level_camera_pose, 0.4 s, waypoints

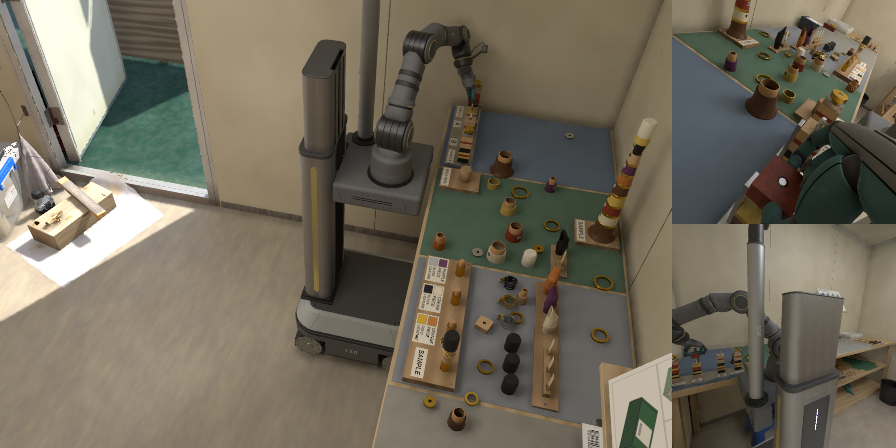R 486 1193 1833, 35 94 1, -12 6 -99, 20, tips 13 17 91, 14 61 91, 6 37 52. Base. Camera 1318, 0 70 71, 100 -1 0
R622798708535594501488506401020t500500500i500500500m500500500 B500500500

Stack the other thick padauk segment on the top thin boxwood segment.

R621802708534594501489505401005t500507498i501492497
